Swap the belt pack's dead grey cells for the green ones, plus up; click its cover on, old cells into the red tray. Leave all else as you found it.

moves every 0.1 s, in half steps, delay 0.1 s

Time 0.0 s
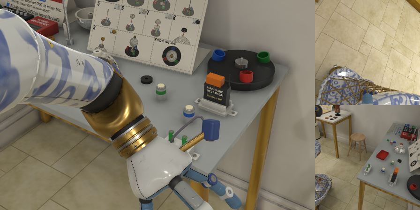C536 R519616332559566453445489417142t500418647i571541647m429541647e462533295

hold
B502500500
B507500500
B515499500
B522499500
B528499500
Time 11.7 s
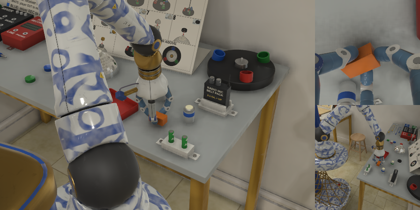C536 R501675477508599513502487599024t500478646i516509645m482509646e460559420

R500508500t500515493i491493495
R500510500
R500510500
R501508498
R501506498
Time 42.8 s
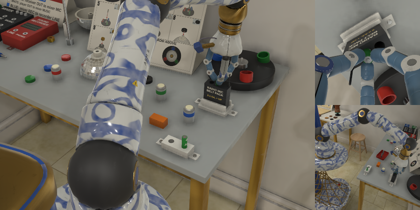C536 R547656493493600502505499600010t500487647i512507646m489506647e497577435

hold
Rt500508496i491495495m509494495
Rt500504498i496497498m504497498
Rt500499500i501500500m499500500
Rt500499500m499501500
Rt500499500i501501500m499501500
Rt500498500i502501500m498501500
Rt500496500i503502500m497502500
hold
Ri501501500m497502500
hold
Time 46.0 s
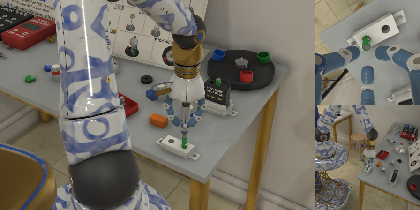C536 R519659445500600500504500600024t500480647i517510647m483510647e472545404

R499528497
R500528500
R500528500
R500524500
R501512498
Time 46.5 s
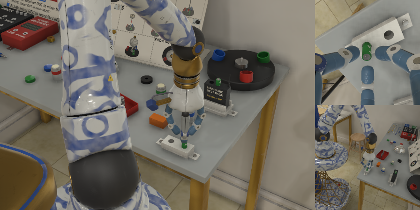C536 R519668445500600500504500600024t500480647i517510647m483510647e474548410

hold
hold
Rt500504500i498498500m503498500
Rt500506500i496497500m505497500
R500500500t500506500i496497500m505497500
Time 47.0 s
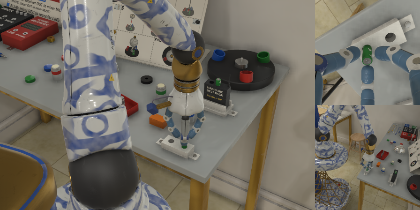C536 R519669445500600500504500600021t500482647i516509647m484509647e474548410

Rt500506500i495498500m506496499
Rt500506500i495498500m506496499
Rt500501500i497499500m501499500
Rt500504497i495497497m506496496
Rt500508495i491494494m511493493
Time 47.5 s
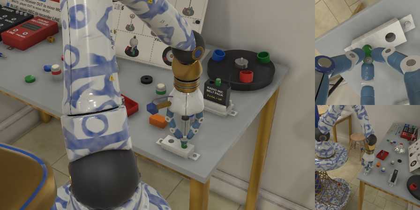C536 R519669445500600500504500600011t500487647i512507647m489507648e474548410

Rt500511494i488492492m514492491
Rt500507497i492495496m509495495
Ri492496496
hold
hold
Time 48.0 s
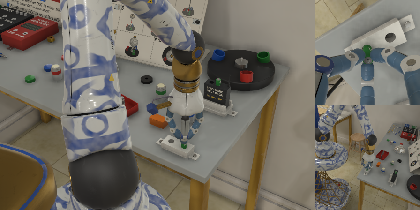C536 R519669445500600500504500600009t500488647i512506647m489506647e474548410

R500480500
R499456502
R501434503
R504418509503500499500t500508496i491495494m510494494e490472450
R511410523506500496500t500509496i489494494m512493494e492474449
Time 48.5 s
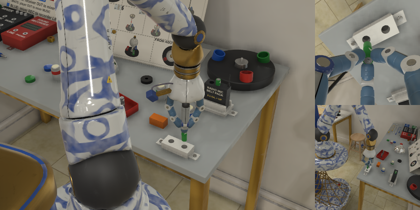C536 R520657446500600501504499600009t500488647i512507646m489506647e473544404

R519412541513500493500t500510495i488493493m513493493e499480457
R534434569522500489500e503494486
R545456597527500487500e503508520
R553470612521502490500e506528559
R554478618
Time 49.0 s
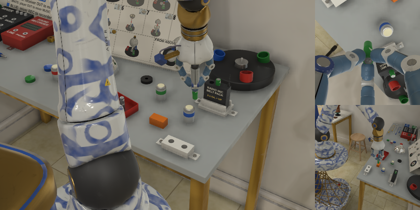C536 R528639464508598518504482598009t500488646i511506646m490506647e473541397

R554482618491500504500
R553484612478500511500
R546514595478500513500
R535548572480500512500
R520558540489500508500
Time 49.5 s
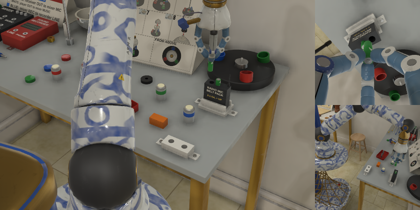C536 R541639494501600501506499600009t500488646i512506646m490506647e489569431

R508552515
R501532503
hold
R500502500t500507497i492495496m509494495
hold
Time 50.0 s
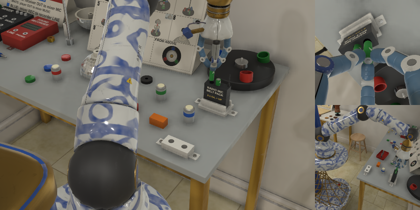C536 R542647496500600500506500600009t500488647i512506646m489506647e491573434

hold
R501502498
R503504499
R502506501
R502510501
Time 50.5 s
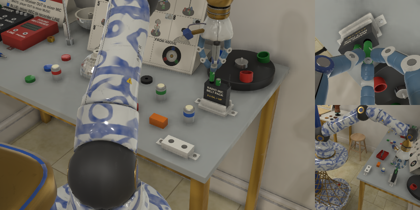C536 R542647496500600500505500600009t500488647i512506646m489506647e491573434

R500510500
R500510500
R500510500e493508505
R501510498
R500510500
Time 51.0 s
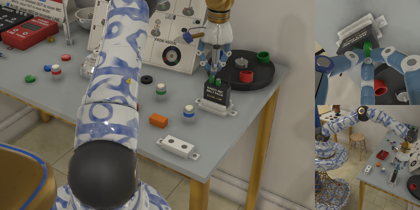C536 R542650496500600500505500600009t500488647i512506646m489506647e490575435

R500508500
R500508500
R498510499
R500510500
R500508500
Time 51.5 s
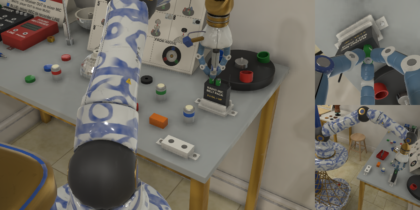C536 R542653496500600500505500600009t500488647i512506646m489506647e490576435

R501508498
R500510500
R500510500
R500510500
R500510500
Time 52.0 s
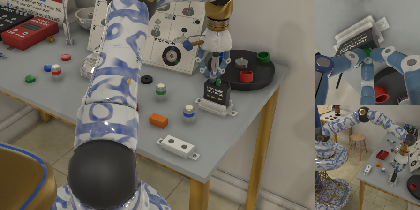C536 R542656496500600500505500600009t500488647i512506646m489506647e490577436

R501510498
hold
R500498500t500508496i491495495m510494494
hold
R500500500
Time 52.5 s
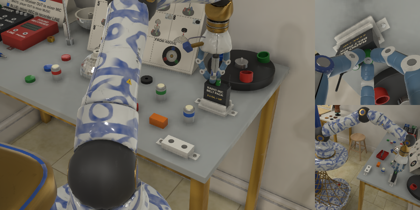C536 R542656496500600500505500600009t500488647i512506646m489506647e490577436

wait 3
Rt500505498i495497498m506497497
Rt500501500i499500500m501500500
Rt500499500i501500500m499500500
Rt500498500i501501500m499500500
Rt500498499i502501499m498501499
Rt500497500i502501500
Rt500497500i503502500m497502500
Rt500497500i501501500
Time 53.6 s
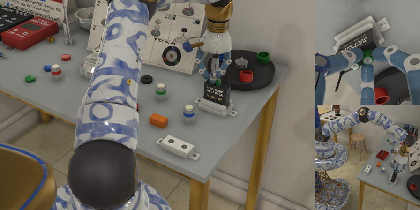C536 R542657496500600500505500600016t500484647i514508646m487508646e490577436

Rm498501500
hold
R500492500
R500478500
R495460497503500499500t500495500i505503500m496502500
R484444492505500498500t500489500i509505500m491505500
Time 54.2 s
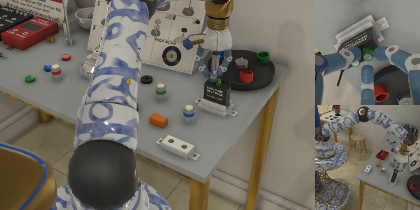C536 R542652496500600501505499600022t500481647i516509646m484509647e490574434

R462450478513500496500t500489500i510506500m490506500
R431476460525500490500
R407498445529500488500
R399510442522500491500e423422409
R399518442515500497500e441442418
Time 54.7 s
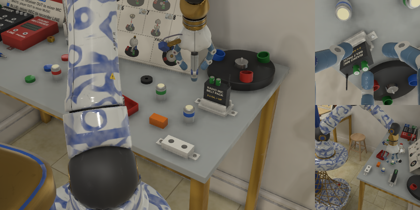C536 R523647485507597523504477597044t500470647i526515646m474515647e471551414

R403522444506500501500e459458432
R415532450501500503500e472476454
R439550465e485496486
R464558479498500504500e495508509
R484548492e501512521
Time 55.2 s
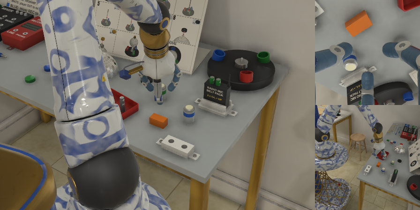C536 R503658474506596526504473596045t500470647i526515646m474515647e465546404

R495532497
R498514499
hold
hold
hold
R499516506
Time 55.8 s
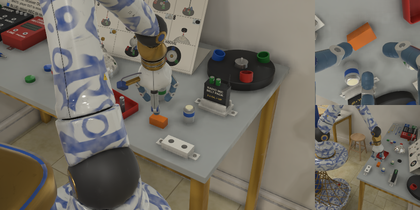C536 R502662474505596526504474596045t500470647i526515646m474515647e465547407

R497536510
R495550509501498498500
R497552505
R498544504
R499534502
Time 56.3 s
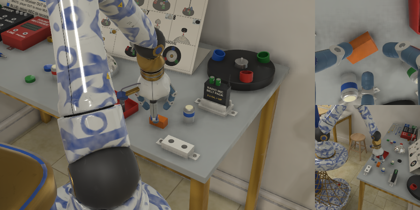C536 R502673476506596526504474596045t500470647i526515646m474515647e467553415

R501518498
hold
hold
Rt500503500i498499500m502499500
Rt500505500i496498500m504497500
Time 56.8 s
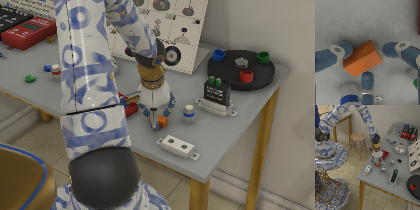C536 R502677476506596526504473596044t500470647i526515646m474515647e469554416

Rt500505500
Rt500505500i496498500m504497500
Rt500505500i496498500m504498500
Rt500505500i496498500m504498500
Rt500503500i496498500m502499500
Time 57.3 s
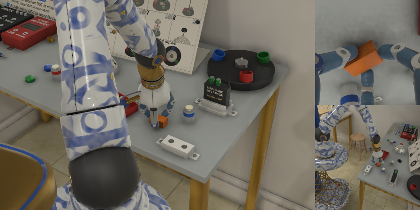C536 R502677476506596526504473596031t500478647i521512647m479512647e469554416

Rt500503499i497498499m504498499
Rt500507497i492495496m509494496
Rt500511495i488492493m514491493
Rt500511495i487492494
Ri489493494
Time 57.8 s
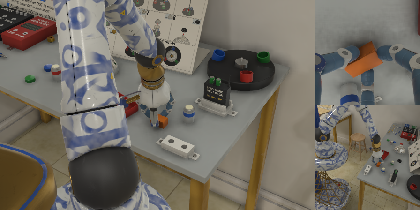C536 R502677476506596526504473596027t500479646i518511646m481511646e469554416

Ri489493495
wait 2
R500482500
R500462500
R500442500
R501430503e476476463
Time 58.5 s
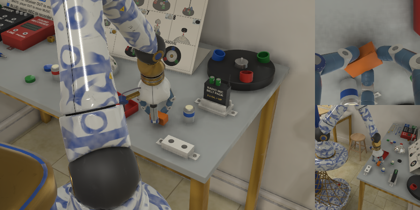C536 R502671476505596526504473596026t500480646i518511645m481511646e467550412

R504422505e479478462
R510420507
R525416513
R543418522499500497500
R572442535497500496500
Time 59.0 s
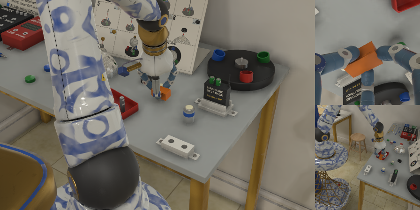C536 R506649478506596527504473596026t500480646i518511645m481511646e466545403

R597466547496502498500
R610482554493502501500e544546576
R611490555492500503500e556560583
R604502551491500504500
R588514543490500506500
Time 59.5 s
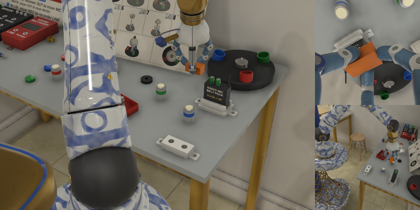C536 R533641491506598520505480598026t500480646i518511645m481511646e479558423

R553528525494500504500m511491494
R522536509
R504522502
hold
hold
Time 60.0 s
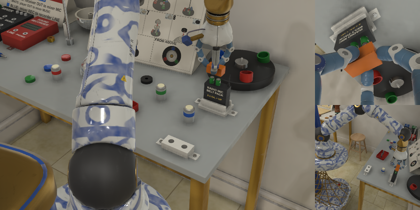C536 R542647496503599515505485599026t500479646i518511645m481510646e486566429

hold
R500502500
R501506498502498501500
R501510498502496501500
R501510498
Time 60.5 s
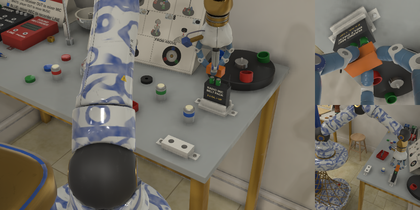C536 R542648496503599516504484599026t500479646i518511645m481510646e486565429

R501510498
R501510498
R500512500
R500512500
R500510500
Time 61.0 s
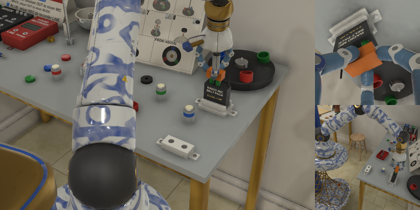C536 R543652495503599516503484599026t500479646i518511645m481510646e487566429

R500510500
R500510500t500511495i490494496m511491494
R500510500
R500510500
R500510500
